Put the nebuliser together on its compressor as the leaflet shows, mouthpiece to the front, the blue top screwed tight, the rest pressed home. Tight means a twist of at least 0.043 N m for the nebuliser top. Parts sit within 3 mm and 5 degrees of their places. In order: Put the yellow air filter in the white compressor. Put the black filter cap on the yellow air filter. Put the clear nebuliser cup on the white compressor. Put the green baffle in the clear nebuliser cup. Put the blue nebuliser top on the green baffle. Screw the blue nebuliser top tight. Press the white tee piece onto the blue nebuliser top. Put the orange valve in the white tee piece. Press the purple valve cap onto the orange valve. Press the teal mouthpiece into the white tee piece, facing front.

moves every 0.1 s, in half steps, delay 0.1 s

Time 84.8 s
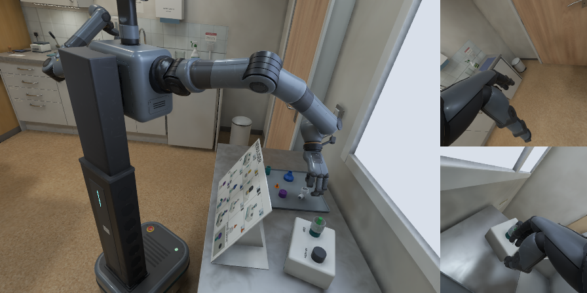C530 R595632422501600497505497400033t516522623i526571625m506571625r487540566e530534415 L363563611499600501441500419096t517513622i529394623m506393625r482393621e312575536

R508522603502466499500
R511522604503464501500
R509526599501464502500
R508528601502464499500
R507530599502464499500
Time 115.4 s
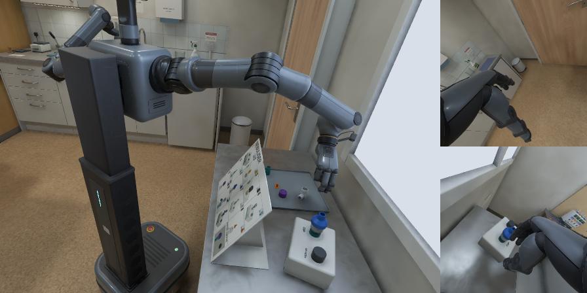C530 R599623417500600500478500403041t517518623i526576624m506576625r487541566e531534417 L363563611499600501441500419096t517513622i529394623m506393625r482393621e312575536

R515524567501462502500
R513528563501464502500
R512530564502464499500
R511534562502464499500
R512538559500464500500
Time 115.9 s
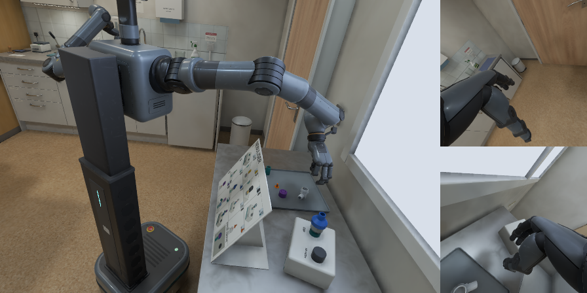C530 R603630436499600500513500401041t517518623i526576624m506576625r487541566e534537421 L363563611499600501441500419096t517513622i529394623m506393625r482393621e312575536

R511544556500464500500
R510548554500464500500
R508550548500464500500
R509550544502464499500
R506552536502464499500
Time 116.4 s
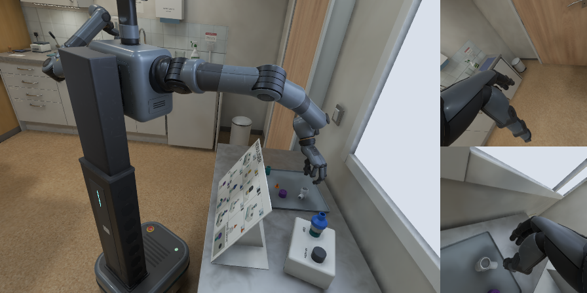C530 R606642451499600499547500411041t517518623i526576624m506576625r487541566e538544427 L363563611499600501441500419096t517513622i529394623m506393625r482393621e312575536

R505550528500468500500
R502540518500476500500
R500528506499484498500
R500516500e502500506 Le500500500
R500506500502498499500
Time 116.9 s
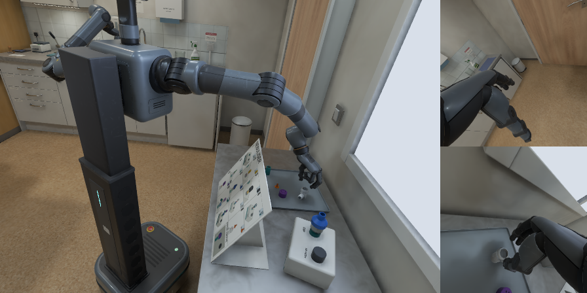C530 R607654458499600499568500427041t517518623i526576624m506576625r487541566e539549431 L364563611499600501441500419096t517513622i529394623m506393625r482393621e312575536

R501502502
hold
R500500500
hold
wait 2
R502516499
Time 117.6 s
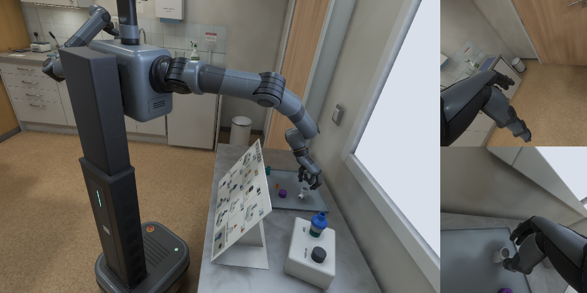C530 R607655458500600500569500427041t517518623i526576624m506576625r487541566e539549432 L363563611499600501441500419096t517513622i529394623m506393625r482393621e312575536

R506532498t500504500i500498500m500497500
R504538499t500506500i500496500m500495500
R502534499m500495500
R500520500t500504500i500496500m500495500
Rt500504500i500496500m500495500
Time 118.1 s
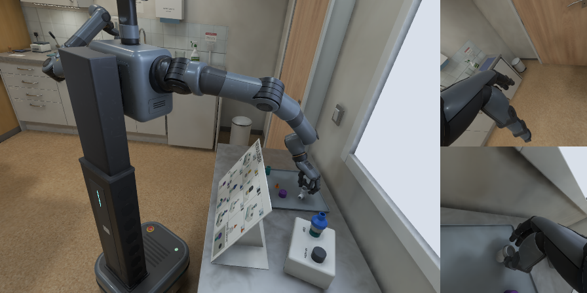C530 R608663458499600500569500427033t517523624i526572624m506571625r487541566e540554435 L364563611499600501441500419096t517513622i529394623m506393625r482393621e312575536

Rm500495500
Rt500504500i500496500m500495500
Rt500499500m500499500
Ri500496501
R500496500i500496501
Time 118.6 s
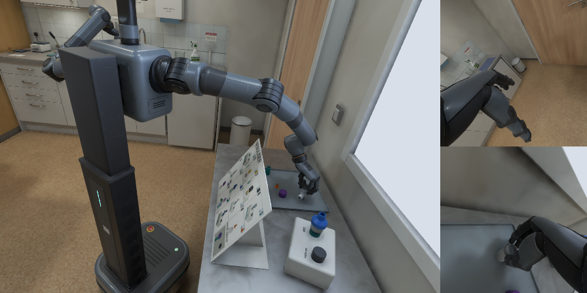C530 R608663457500600500569500427025t517525624i525567624m506567625r487541566e540555435 L363563611499600501441500419096t517513622i529394623m506393625r482393621e312575536

R499478498500504500500i500495500
R500458494500510500500i500495500
R497446478500520500500t501511498i500494498m500495498r500500499
R491444463500530500500t502521495i499491497m500490497r500500497
R489440449500534500500t500501500i500497500m500498500r500500501
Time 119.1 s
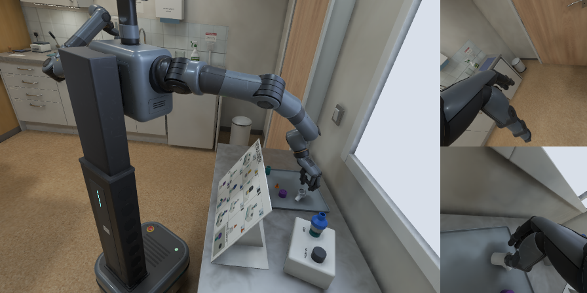C530 R608656455500600500562500422020t517526623i525560625m506565624r487541566e539550432 L363563611499600501441500419096t517513622i529394623m506393625r482393621e312575536

R489440443500534500500t499499501i500499501m500498501
R487440437500536500500t499496503i500499502m500498502
R485444433500536500500i500496500
R485444431501536502500t500504500i499495500m500495500
R484446429501536502500t500506500m500495500
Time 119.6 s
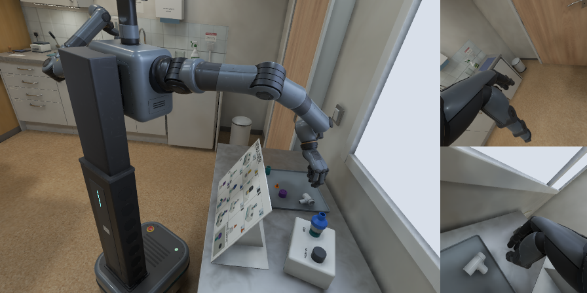C530 R604639439501600500533500406007t517533624i524555625m506558625r487541567e535540423 L363563611499600501441500419096t517513622i529394623m506393625r482393621e312575536

R485448427498536501500t500506500m500495500
R485450427498534501500t500505500m500496500
R485450425500534500500t500504499i500498499m500498499
R483452426500536500500t502515494i499492496m500493496r500500498
R483456426500536500500t503526488i499486494m500488493r500500497
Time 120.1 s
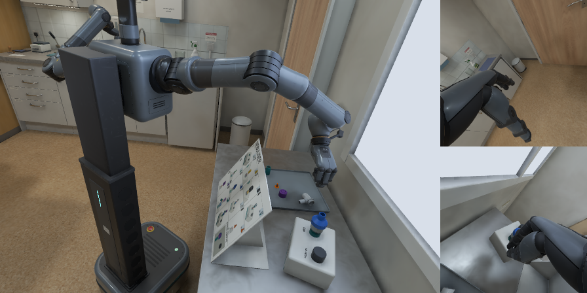C530 R600625419500600500500500400000t517539624i524552625m506552625r487541567e529532415 L363563611499600501441500419096t517513622i529394623m506393625r482393621e312575536

R484460423500536500500t502519492i499489496m500492496r500500497
R484464423500536500500t502509497i499493498m500497499r500500497
R485470425498534501500t501500499i500498499m500502501r500500497
R485482433498532501500t500499499i500499499m500502501r500500497
R488494447500528500500t500500499r500500497
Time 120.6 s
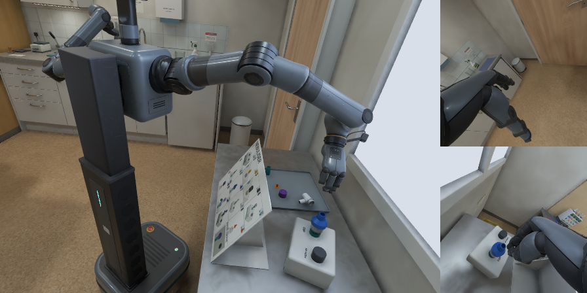C530 R595614398500600500466500406000t517541623i524551625m506549623r487541563e525527411 L363563611499600501441500419096t517513622i529394623m506393625r482393621e312575536

R493510468500520500500r500501498
R498518488500510500500t500502500i500499500
R499514498500504500500r500500501
R500508500
Rm500499500
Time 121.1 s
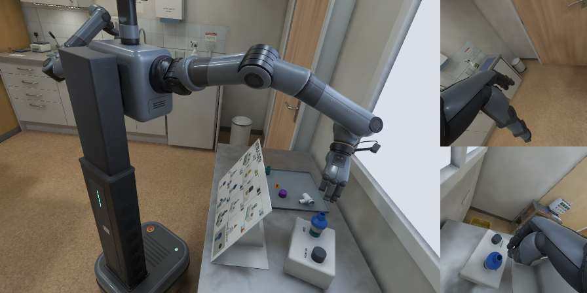C530 R593616390500600500451500413000t516540623i524552625m506551624r487542560e526529411 L364563611499600501441500419096t517513622i529394623m506393625r482393621e312575536

Ri500498499
R500500500
hold
Rt501503500i500498500
hold
Ri500497499
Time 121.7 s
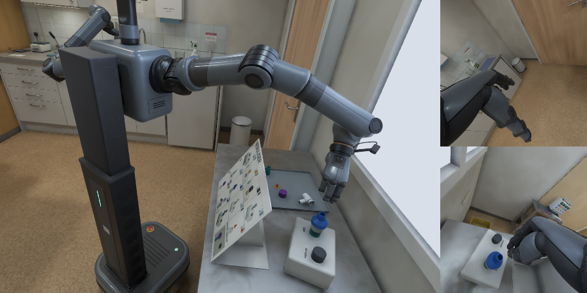C530 R593617390500600500451500413000t516540623i524552625m506550624r487541561e526530412 L363563611499600501441500419096t517513622i529394623m506393625r482393621e312575536

hold
Ri500498499
Rt500497501i500506502m500499499
Rt500481503i502521504m500490485r500500501
Rt498466503i503535503m500488466r500500503
Rt501461500i505545497m500495458r500499505
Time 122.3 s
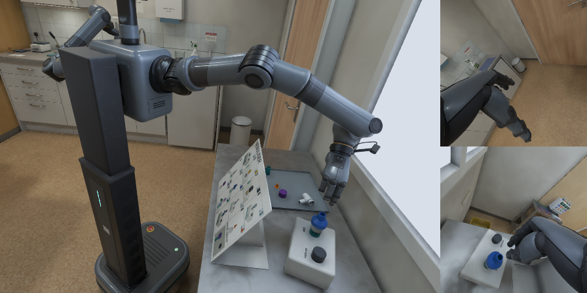C530 R593617390500600500451500413007t516530626i525565628m506543615r487541561e526530412 L363563611499600501441500419096t517513622i529394623m506393625r482393621e312575536

Rt501465495m500503469r500499505
Ri502519496m500505485
Rt500487497r500500501
Rm500501498
hold
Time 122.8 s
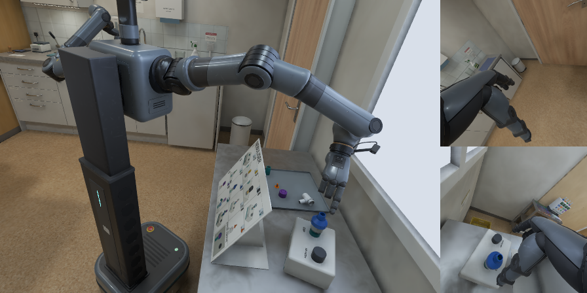C530 R593617390500600500451500413069t517488622i529604624m506544575r487540567e526529412 L363563611499600501441500419096t517513622i529394623m506393625r482393621e312575536

hold
R502494506501490502500t500510502i500497501
R505490513503478503500t500515502i499491501
R509498520504472505500t500517501i499489500
R511510526504470505500t500512500i499490499
R513518531504468505500t500511500i499491500
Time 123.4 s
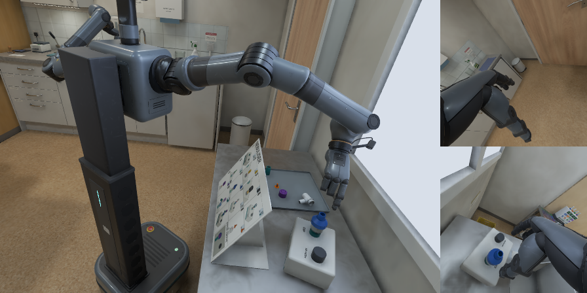C530 R595616394497600502466501406048t517503624i528593625m506544575r487540567e525528411 L363563611499600501441500419096t517513622i529394623m506393625r482393621e312575536

R514522533504466505500t500508500i499488500
R514526533506466504500t500505500i500497500
R513526531505468502500t500510499i499494500m500500499r500500499
R513526531503468503500t500499500i500498500m500501500r500501500
R513526531504468505500t500501500i500495500m500500501r500500501
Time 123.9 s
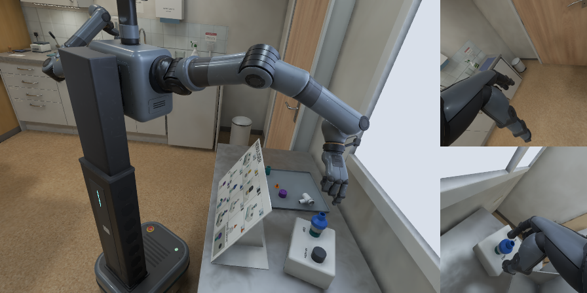C530 R598623403493600505497504400030t517516623i527582625m506544574r487540566e526529412 L363563611499600501441500419096t517513622i529394623m506393625r482393621e312575536

R514528533506468504500t500501500m500500501r500500501
R514528535505466502500t501516498i499485498m500500498r500500498
R514528533503466503500t500501500i500498500m500500499r500500499
R514526533504468505500
R514528533506468504500m500500501r500500501
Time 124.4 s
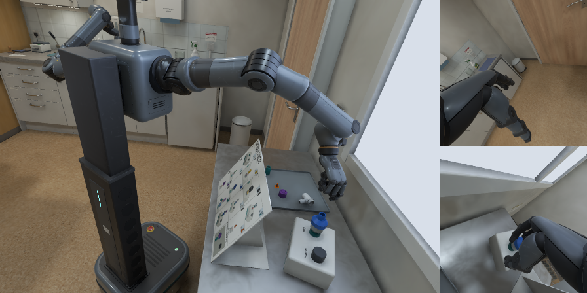C530 R602630412487599505529509405021t517521623i526573625m506544574r487540566e528532414 L363563611499600501441500419096t517513622i529394623m506393625r482393621e312575536

R516528533505466502500
R516528535503466503500
R514528535504468505500
R514526535506468504500
R514526535505466502500
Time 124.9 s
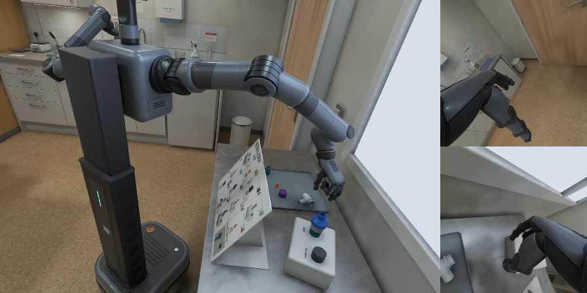C530 R606638422481598504557515419028t517516623i526577625m506544575r487540567e531536416 L363563611499600501441500419096t517513622i529394623m506393625r482393621e312575536

R516526535505466502500e512512517
R514528533504468505500
R514526535504468505500
R513528531505468502500
R514526535505466502500
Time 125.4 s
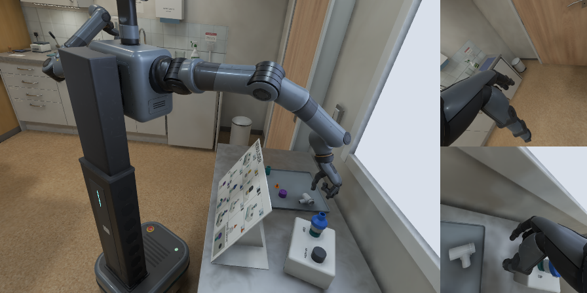C530 R610646431476597502579520442028t517516623i526577625m506544575r487540567e534540420 L363563611499600501441500419096t517513622i529394623m506393625r482393621e312575536

R516526533503466503500
R513528531504468505500
R513526531506468504500
R513526531506468504500
R510528528505468502500
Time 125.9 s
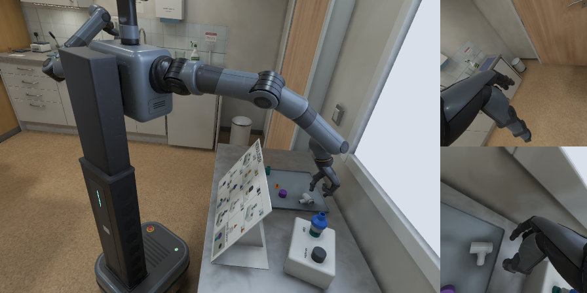C530 R614653440472596498592526470028t517516623i526577625m506544575r487540567e536547424 L363563611499600501441500419096t517513622i529394623m506393625r482393621e312575536

R509528525505466502500
R505528521504468505500
R503526514503474503500
R500522506503482501500
R498514501
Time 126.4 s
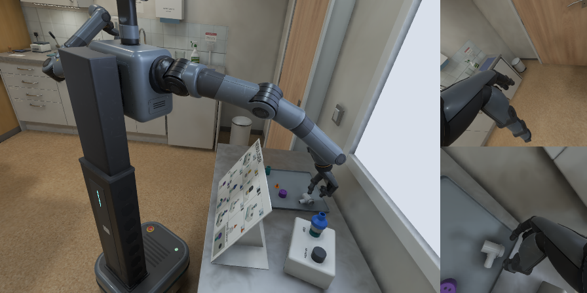C530 R616660445471595493596529498028t517516623i526577625m506544575r487540567e537557426 L363563611499600501441500419096t517513622i529394623m506393625r482393621e312575536

R496508499500498500500
R500502500
hold
hold
hold
hold
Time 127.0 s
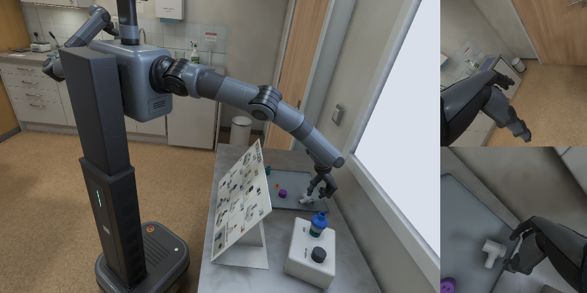C530 R615662446471595493596529500028t517516623i526577625m506544575r487540567e537559426 L363563611499600501441500419096t517513622i529394623m506393625r482393621e312575536

R498512501
R498526501501498497500
R496532501
R496530499t500503500i500497500
R496528499t500506500i500495500
